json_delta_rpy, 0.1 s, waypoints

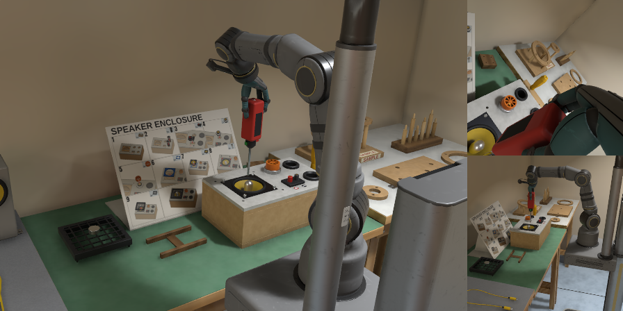R 470 -91 352, 0 0 -100, 19 -98 0, 36, tips 12 12 104, 19 61 105, 5 61 105. Base. Camera -491 657 729, 75 -54 -38, -57 -82 5

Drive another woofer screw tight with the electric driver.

{"arm": {"position": {"x": -29.5, "y": 27.7, "z": -18.0}, "rotation": {"roll": 0.2, "pitch": 1.0, "yaw": -9.9}, "grip": 0.25, "thumb": {"thumb_x": 1.4, "thumb_y": 26.3, "thumb_z": -6.8}, "index": {"index_x": -0.1, "index_y": -13.0, "index_z": -3.0}, "middle": {"middle_x": -0.5, "middle_y": -12.0, "middle_z": -3.8}}, "base": {"forward": -0.8, "left": 0.6, "turn_left": 0.0}}
